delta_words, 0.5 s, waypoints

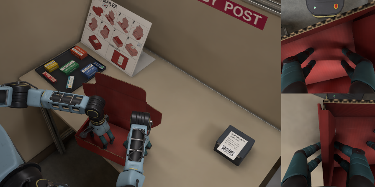R -17 1095 636, -6 100 3, -89 -7 45, 21, tips 18 -17 129, 19 20 129, -19 20 129, -19 -17 129. L -172 1102 697, 1 100 0, -70 1 72, 68, tips 18 42 130, 19 -43 131, -19 -42 131, -19 42 130. Base. Camera 1919, 0 76 65, 100 0 0

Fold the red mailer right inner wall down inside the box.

R right 5 down 6 near 2 tipnear 1 tipright 1 close 21t500518492i500470486m500470486r500527485 L left 2 down 10 near 1 tipleft 1 close 1t500501500i500501500m500500500r500499500 B500500500
